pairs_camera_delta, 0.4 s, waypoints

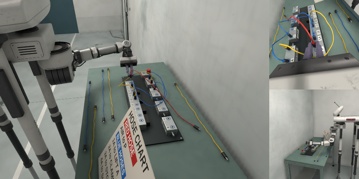R -27 -97 1145, 15 91 -38, -99 11 -13, 13. Base. Camera 648, -2 -84 -55

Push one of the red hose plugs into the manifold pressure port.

position x=+0 y=+14 z=+9 grip=-12 | base forward=+0 left=+0 turn_left=+0.0
